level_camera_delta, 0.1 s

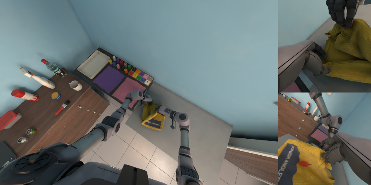R 163 816 135, -27 95 15, -76 -31 57, 0, tips 16 47 121, 22 61 126, 5 59 126, -11 53 122, -29 53 110. L 85 903 220, 0 95 -32, -92 -12 -36, 33, tips 15 -23 125, 23 -71 125, 5 -71 125, -11 -40 67, -27 -38 60. Base. Camera 991, 0 93 36, 100 0 0

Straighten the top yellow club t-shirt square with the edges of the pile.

R500500500t504527484i498475489m500487494r500499500l500501500 L500506500500500500499t500500500i500501500m500500499r500500500l500501500 B500500500
